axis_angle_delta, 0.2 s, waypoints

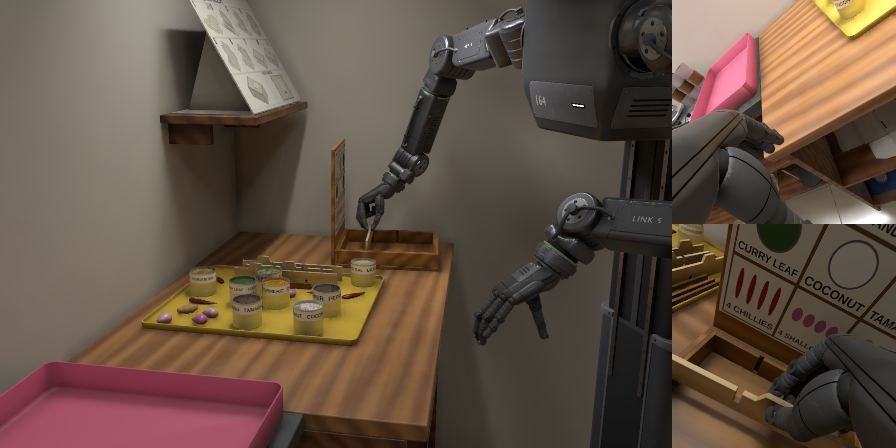R 260 -627 77, 12 26 -96, 91 -40 0, 0, tips 13 32 104, 20 44 105, 4 45 104, -8 35 49, -17 32 48. L 268 149 102, 0 0 -100, -98 18 0, 81, tips 13 10 103, 18 -89 104, 3 -90 105, -11 -90 102, -24 -88 86. Base. Camera 770 1064 521, -23 -94 -24, -97 24 0

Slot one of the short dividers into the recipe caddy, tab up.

right position: 0.0 0.0 -0.6; rotation: 0.93 -0.35 -0.10 0.6; thumb: 0.2 1.7 -0.7; index: -0.2 -1.0 -0.4; middle: 0.0 -0.6 -0.3; ring: 0.0 -0.1 0.0; little: 0.1 0.0 0.0
left position: 0.0 0.0 0.0; rotation: -1.00 -0.07 0.00 0.1
base: 0.0 0.0 0.0
